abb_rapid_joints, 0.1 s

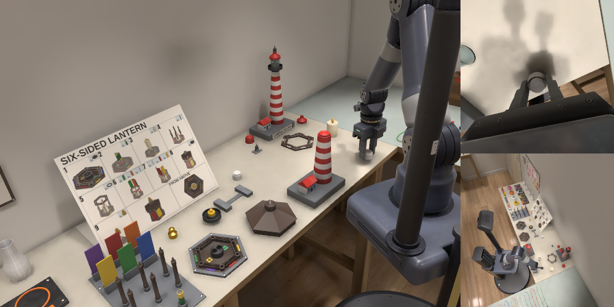R joints 10 32 118 0 30 -22, 365 -54 27, -1 0 -100, 20 -98 0, 37. Torso joints 526. Base. Camera -595 733 772, 82 -25 -52, -34 -94 -8
MoveAbsJ [10.1,31.9,117.9,0.2,30.5,-22.2], vmax, fine, tool0;
g_MoveTo 36.7;
Set_torso [525.7];
Set_base [0.0,0.0,0.0];

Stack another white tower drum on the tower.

MoveAbsJ [8.3,25.3,117.9,0.2,37.1,-20.2], vmax, fine, tool0;
g_MoveTo 26.9;
Set_base [0.0,-0.1,0.0];
